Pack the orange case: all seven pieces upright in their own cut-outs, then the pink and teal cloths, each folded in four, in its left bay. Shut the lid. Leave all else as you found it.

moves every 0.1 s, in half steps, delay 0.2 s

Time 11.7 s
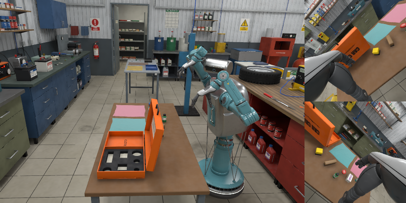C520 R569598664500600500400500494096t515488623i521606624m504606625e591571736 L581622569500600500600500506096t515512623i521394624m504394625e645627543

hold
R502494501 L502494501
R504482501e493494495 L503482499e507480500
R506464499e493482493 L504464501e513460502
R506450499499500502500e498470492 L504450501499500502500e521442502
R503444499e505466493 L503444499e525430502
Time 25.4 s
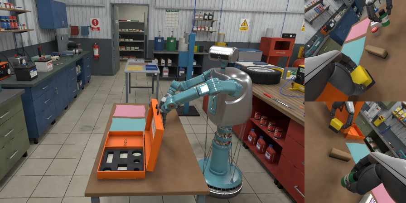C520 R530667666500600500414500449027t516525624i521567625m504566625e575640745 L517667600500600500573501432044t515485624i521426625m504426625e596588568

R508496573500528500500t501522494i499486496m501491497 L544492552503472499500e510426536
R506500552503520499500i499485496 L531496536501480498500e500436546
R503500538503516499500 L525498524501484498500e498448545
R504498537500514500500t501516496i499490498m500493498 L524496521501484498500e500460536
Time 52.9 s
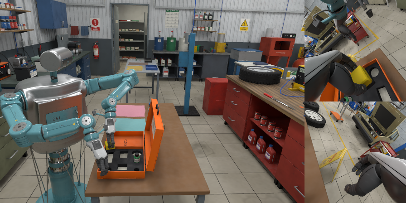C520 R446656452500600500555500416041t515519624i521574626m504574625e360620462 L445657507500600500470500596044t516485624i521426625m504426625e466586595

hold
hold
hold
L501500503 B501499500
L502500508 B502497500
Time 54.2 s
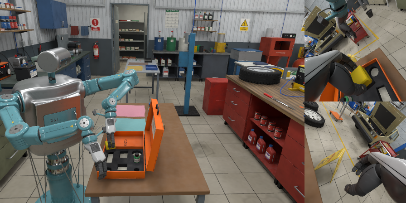C520 R445657445500600500555500416041t515519624i521574626m504574625e359620456 L446657507500600499470501596044t516485624i521426625m504426625e466586595

L506500531 B508488500
L507500532 B508487500
L506500533 B508487500
L504498534 B509487500
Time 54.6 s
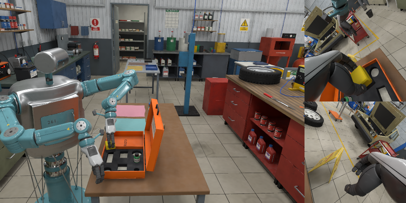C520 R444657440500600500555500416041t515519624i521574626m504574625e358620451 L446657507500600499471501596044t516485624i521426625m504426625e465586596

L505500535 B509487500
L507502532 B508487500
L506500531 B508487499
L503500531e499514538 B507487499
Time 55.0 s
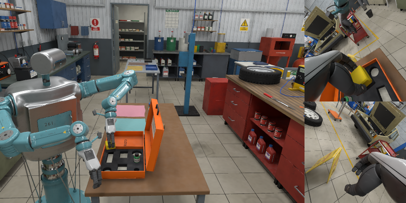C520 R442657433500600500555500416041t515519624i521574626m504574625e357620444 L446657507500600499471501596044t516485624i521426625m504426625e464587597

L505500528 B507488500
L505500528 B507489500
L505500525 B506491500
L504500519 B505492500
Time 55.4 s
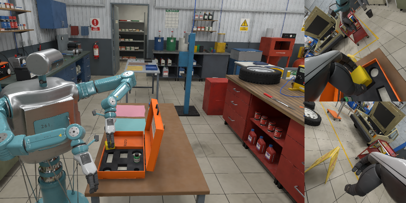C520 R441657426500600500555500416041t515519624i521574626m504574625e355619437 L445657507500600500471501596044t516485624i521426625m504426625e462589598

L502500518 B505493500
L503500517 B504494500
L504500512 B503495500
L502500508 B502496500
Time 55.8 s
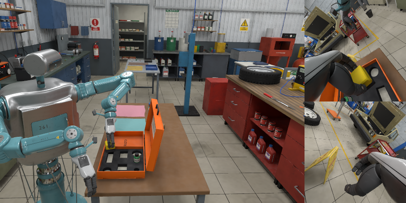C520 R440657422500600500555500416041t515519624i521574626m504574625e354619432 L445657507500600500471500596044t516485624i521426625m504426625e460590599

L499500504
hold
hold
hold
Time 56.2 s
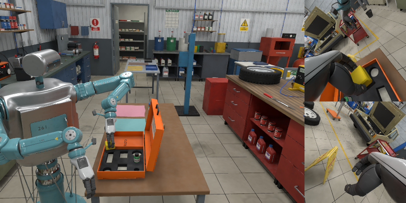C520 R440657420500600500555500416041t515519624i521574626m504574625e354619431 L445657507500600500471500596044t516485624i521426625m504426625e459591599

hold
L512500493500506500500e498488496
L528500488502512501500e498482492
L549500478503520499500e500478483
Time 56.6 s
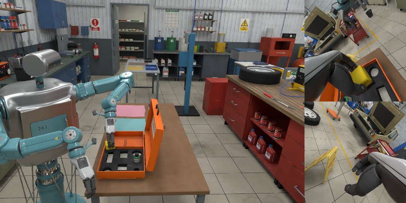C520 R440657421500600500555500416041t515519624i521574626m504574625e354619431 L445657507500600500471500596044t516485624i521426625m504426625e459591599

L561504471503526499500e504486476
L564524471503528499500e508496467
L557546473501524498500e509498458
L536566483501516498500e508498452
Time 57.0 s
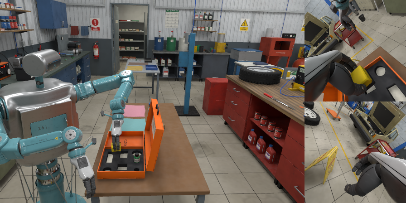C520 R440657421500600500555500416041t515519624i521574626m504574625e354619431 L456658502500600502486498599044t516485624i521426625m504426625e460587596

L514572493e508504457
L503562499
L502546501
L502526501
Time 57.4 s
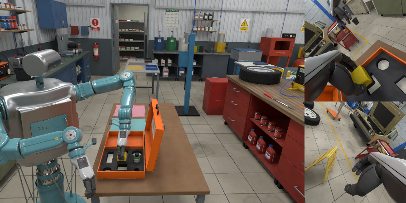C520 R440656420500600500555500416041t515519624i521574626m504574625e354619431 L462672499500600503496497600044t516485624i521426625m504426625e462588585

L500508500
hold
hold
hold
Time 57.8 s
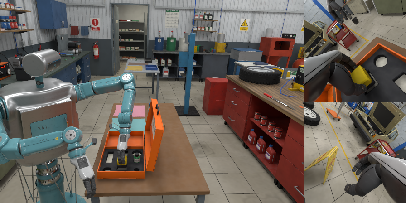C520 R440657421500600500555500416041t515519624i521574626m504574625e354619431 L462676499501600503496498600044t516485624i521426625m504426625e462589584

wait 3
L501498498
hold
L500500500
hold
hold
L500508500
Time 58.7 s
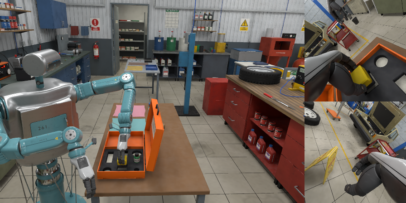C520 R440657421500600500555500416041t515519624i521574626m504574625e354619431 L462676499501600502496498600044t516485624i521426625m504426625e462589584

L499516502
L499524502498500499500
L500526500e502504489
L500524500e501500484
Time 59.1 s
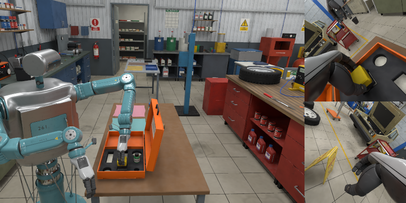C520 R440657421500600500555500416041t515519624i521574626m504574625e354619431 L462679500501600502496498600044t516485624i521426625m504426625e462591583

L500520500e501500481
L500514500e501502488
L502510501e501502496
Le501506498
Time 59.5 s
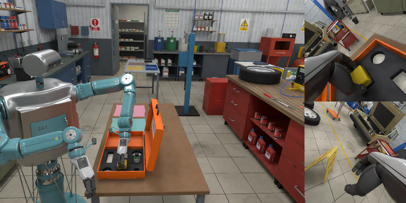C520 R440657421500600500555500416041t515519624i521574626m504574625e354620431 L462683500501600502496498600044t516485624i521426625m504426625e463591581

hold
hold
hold
hold
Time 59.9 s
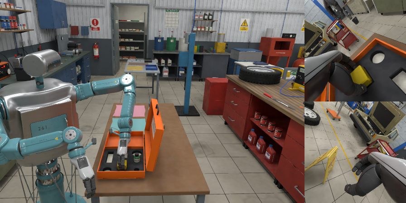C520 R440657421500600500555500416041t515519624i521574626m504574625e354620431 L462683500501600501496499600044t516486624i521426625m505426625e463591580

Lt500487499i500508499m500505499
Lt500501500i500501500m500501500
Li500499500m500499500
Lt500501500i500498500m500498500
Lt500501500i500497500m500497500
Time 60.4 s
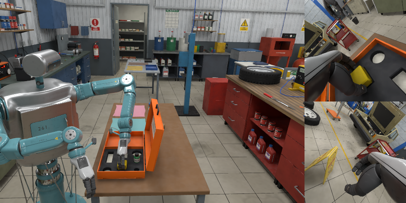C520 R440657421500600500555500416041t515519624i521574626m504574625e354620431 L462683499501600501496499600046t516488625i521426625m504426625e463591580

Lt500502500i500497500m500497500
Lt500504500i500493500m500493500
Lt500502500
Lt499500500
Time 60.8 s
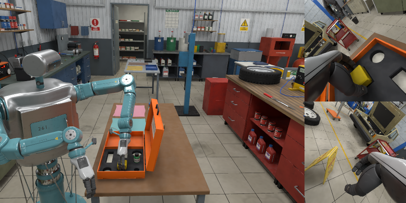C520 R440657421500600500555500416041t515519624i521574626m504574625e354620431 L462684500501600502496498600051t516489625i521423625m504423625e463591580

hold
L498490499t500498500
L498474499t500499500
L500452500t500499500
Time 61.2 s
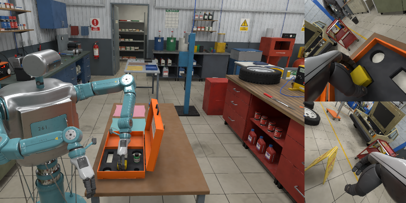C520 R440657421500600500555500416041t515519624i521574626m504574625e354620431 L462683500501600502496498600058t515490625i521417625m504417625e463591580

L502428501
L499414512502502501500
L500412529502506501500
L502428554499512502500
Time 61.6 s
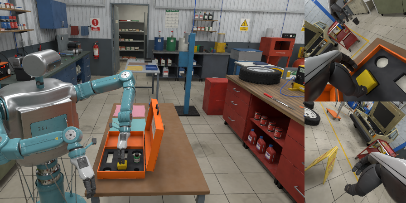C520 R440657420500600500555500416041t515519624i521574626m504574625e354620431 L462669500501600502496498600057t515489625i521417625m504417625e460583585

L504456583499516502500
L506478598500520500500
L504488604502522501500
L504490604502522501500
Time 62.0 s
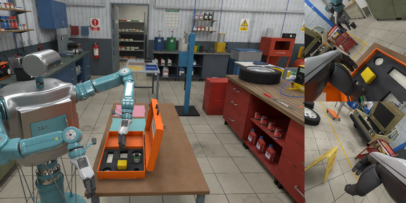C520 R440657421500600500555500416041t515519624i521574626m504574625e354620431 L463658516501600501507499600057t515489625i521417625m504417625e456588607

L504490604502522501500
L506490605502522501500
L506490605502522501500e447588563
L506492605502520501500e447580549
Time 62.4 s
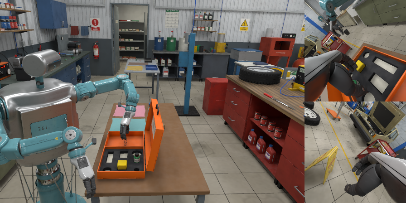C520 R440657421500600500555500416041t515519624i521574626m504574625e354620431 L464655538501600500523500597057t515489625i521417625m504417625e446605626

L506490605502520501500e451568537
L507492604502520501500
L507492599503520499500
L505492585503516499500
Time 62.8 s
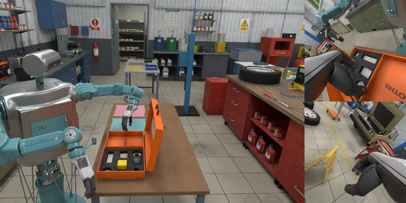C520 R440657421500600500555500416041t515519624i521574626m504574625e354620431 L465653556500600499536501593057t515489625i521417625m504417625e438618634

L504494565504512501500
L505498539
L503500517
L501500506502500501500
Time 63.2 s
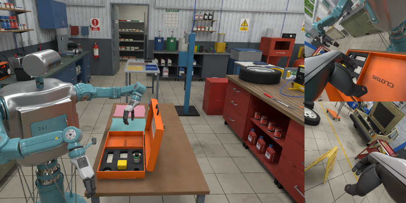C520 R440657421500600500555500416041t515519624i521574626m504574625e354620431 L466651572500600499546501589057t515489625i521417625m504417625e431626637

hold
hold
B500501501
B500509508
B499523521
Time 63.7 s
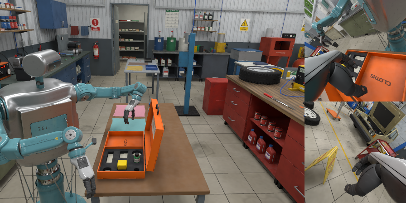C520 R440657421500600500555500416041t515519624i521574626m504574625e354620431 L466651573500600500547500588057t515489625i521417625m504417625e431626637

B497537535
B496548546
B496554551
B496554551
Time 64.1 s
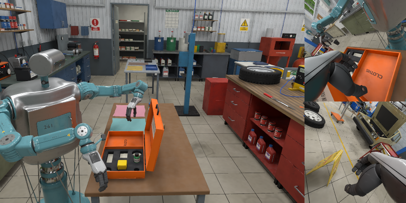C520 R453657434500600500560500420041t515519624i521574626m504574625e366620440 L470651588500600500541500591057t515489625i521417625m504417625e431626650

B496548546
L498500499 B497537536
B499523523
B500509509
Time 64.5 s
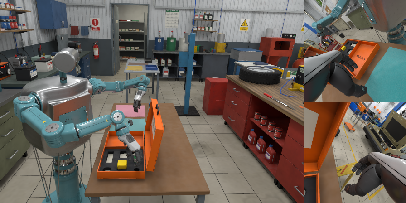C520 R483657473500600500571500430041t515519624i521574626m504574625e397620465 L476652628500600499527501596057t515489625i521417625m504417625e428626683

hold
hold
hold
hold
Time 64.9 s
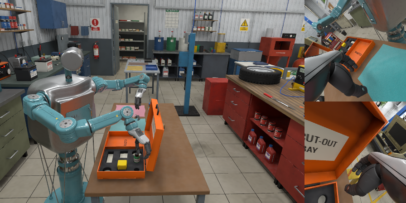C520 R490657484500600500574500433041t515519624i521574626m504574625e404620473 L476652639500600500523500597057t515489625i521417625m504417625e426626691

hold
hold
hold
hold
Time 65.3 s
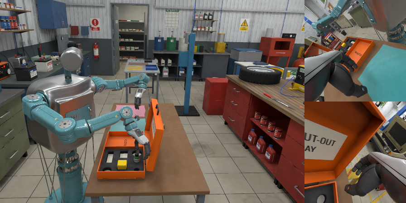C520 R490657484500600500574500433041t515519624i521574626m504574625e404620472 L476652638500600500523500597057t515489625i521417625m504417625e426626691

L503502499
L505504496497502501500
L508506496496502502500e509508494
L511506495496502502500e510514492
L513508495494502501500e514514490
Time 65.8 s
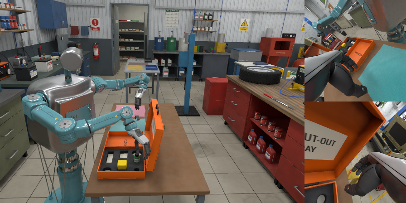C520 R490657484500600500574500433041t515519624i521574626m504574625e404620472 L477652638499600499523501597057t515489625i521417625m504417625e426626691

L516510491493504503500e517512490
L517510490493504503500e521512487
L520510489493504503500e522512486
L522512486493506503500e523512484
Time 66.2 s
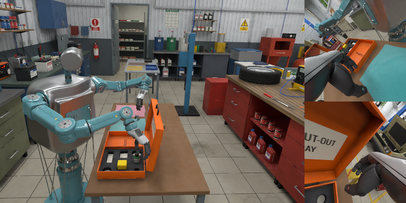C520 R490657484500600500574500433041t515519624i521574626m504574625e404620472 L480654636497600495525506597057t515489625i521417625m504417625e429629689

L525514485492506504500e527510482
L526512484493508503500e530510481
L527510482493508503500e531508480
L528510480494508501500e531504480
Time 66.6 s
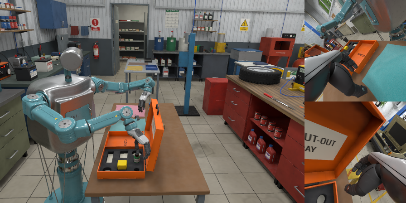C520 R490657484500600500574500433041t515519624i521574626m504574625e404620472 L484657633494599490529512595057t515489625i521417625m504417625e435631686

L530508481494508501500e535500478
L531508483496508502500
L533504484497508501500
L532502485500508500500e536488476
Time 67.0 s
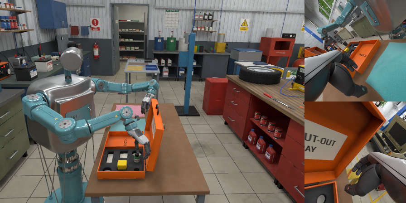C520 R490657484500600500574500433041t515519624i521574626m504574625e404620472 L491659629491599486536516592057t515489625i521417625m504417625e444631680

L532500488501508498500e533482479
L533496491501508498500e533478479
L532494495502508497500e531478480
L532490500505506496500e527474482
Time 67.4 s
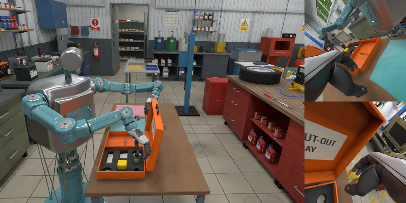C520 R490657484500600500574500433041t515519624i521574626m504574625e404620472 L497659626491599487541516590057t515489625i521417625m504417625e449630676

L530488501505504496500e526472484
L531486504505502496500e522470486
L529484510505502496500e519470486
L529482515506502495500e518470488
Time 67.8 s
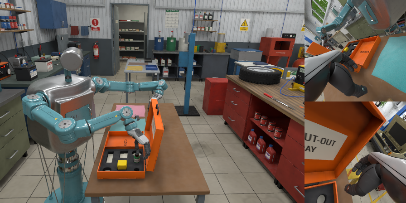C520 R490657484500600500574500433041t515519624i521574626m504574625e404620472 L505656626492599490545512589057t515489625i521417625m504417625e457623671

L526482515506502495500e515470488
L525480517506500495500e513470492
L521480519506498495500e508472496
L518482520506498495500e508476496
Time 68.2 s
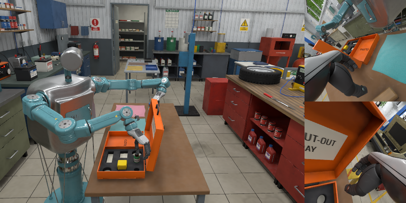C520 R490657484500600500574500433041t515519624i521574626m504574625e404620472 L510653629495600494546508588057t515489625i521417625m504417625e460618668

L516482518505498496500e505474496
L513484516504498498500e506482495
L510484517504498498500e505484496
L508488513504498498500e501486498
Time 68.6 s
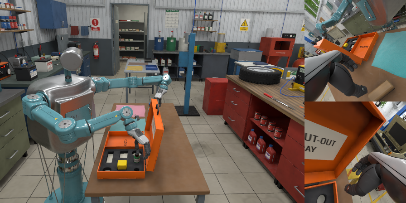C520 R490657484500600500574500433041t515519624i521574626m504574625e404620472 L514649633498600497545503589057t515489625i521417625m504417625e461613667

L508490510e498488499
L504494508501500498500
L502498504501500498500
hold
